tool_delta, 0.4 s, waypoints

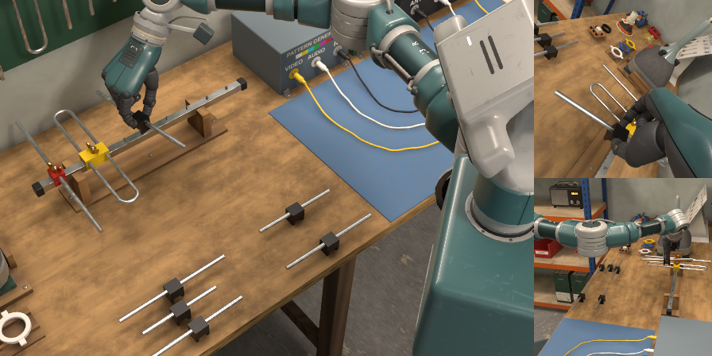R -222 930 950, 0 100 -1, -63 -1 -78, 7, tips 15 32 124, 15 64 125, 7 45 63, -10 42 56, -22 42 51. Base. Camera 1086, 0 76 65, 100 0 0

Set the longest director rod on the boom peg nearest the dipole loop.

R457510530500499525493t501512496i502487496m500500500r500499501l500500500 B500500500
